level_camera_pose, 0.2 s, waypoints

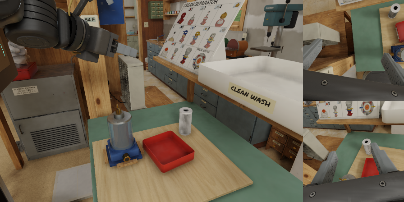R -77 74 474, 55 36 75, 78 11 -62, 61. L -157 -81 822, 39 86 32, 3 34 -94, 110. Base. Camera 521, -1 42 91, 100 3 0
R481518368555536575578511438061 L461480455539586532503534406110 B500500500

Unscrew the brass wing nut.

R480543363537531588583531454032 L460479454539587532504533406110
